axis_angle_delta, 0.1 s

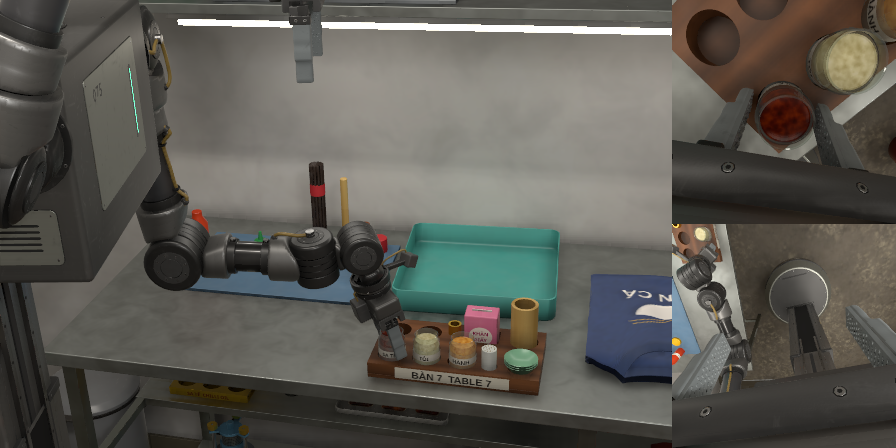R 385 33 656, 0 0 -100, 0 -100 0, 110. L 468 323 51, 24 10 -97, 43 -90 1, 58. Base. Camera 531 -1203 1004, -9 90 -42, 100 8 -5

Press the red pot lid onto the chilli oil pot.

right position: 0.0 0.0 0.0
left position: 0.0 0.0 0.9; rotation: -0.88 0.48 -0.03 0.1
base: 0.0 0.0 0.0
